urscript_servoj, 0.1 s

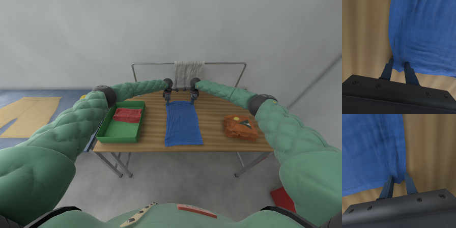R joints 71 26 -87 60 -103 76 -56, 975 -202 15, 0 0 -100, 100 1 0, 29. L joints 75 14 -97 56 -97 73 -45, 966 28 15, 0 0 -100, -100 -1 0, 30. Torso joints 770. Base. Head 0 46. Camera 147 -1 729, 69 0 -73, 0 -100 0
servoj([1.2356, 0.4544, -1.5159, 1.0410, -1.7916, 1.3286, -0.9720]) # right
rq_move(188) # right
servoj([1.3130, 0.2362, -1.6897, 0.9723, -1.6910, 1.2796, -0.7913]) # left
rq_move(186) # left
set_torso([0.770])
set_base([0.000, 0.000, 0.0000])
set_head([-0.0002, 0.8026])

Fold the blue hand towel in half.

servoj([1.2297, 0.4573, -1.5177, 1.0473, -1.7930, 1.3240, -0.9685]) # right
rq_move(195) # right
servoj([1.3101, 0.2385, -1.6918, 0.9779, -1.6929, 1.2775, -0.7871]) # left
rq_move(193) # left
set_base([0.000, 0.000, 0.0002])
